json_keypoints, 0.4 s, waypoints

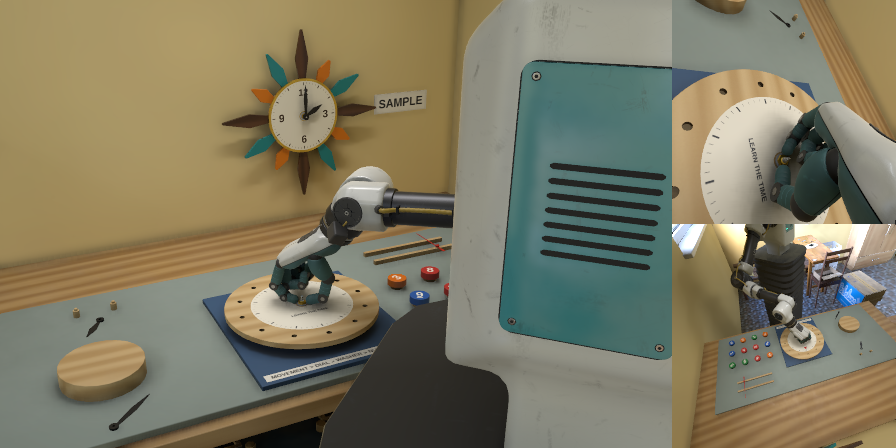R 422 -476 39, -1 -1 -100, 99 12 -1, 4, tips 15 32 107, 18 58 108, 7 44 68, -10 41 60, -22 40 54. Base. Camera -18 464 590, 35 -86 -37, -93 -37 0
{"arm": {"points": [423.8, -474.7, 158.9, 410.3, -477.0, 39.1, 434.3, -474.1, 38.8], "thumb": [15.3, 31.9, 106.9], "index": [18.4, 58.4, 107.8], "middle": [6.6, 43.6, 68.4], "ring": [-9.7, 41.0, 60.3], "little": [-21.7, 40.3, 54.5]}, "base": [0.0, 0.0, 0.000]}

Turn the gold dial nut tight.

{"arm": {"points": [424.7, -473.9, 159.0, 412.4, -481.4, 39.1, 435.4, -467.3, 38.9], "thumb": [16.3, 31.7, 106.0], "index": [17.4, 62.8, 108.4], "middle": [6.6, 43.6, 71.6], "ring": [-9.7, 41.0, 62.4], "little": [-21.7, 40.3, 56.5]}, "base": [-0.2, 0.0, -0.001]}
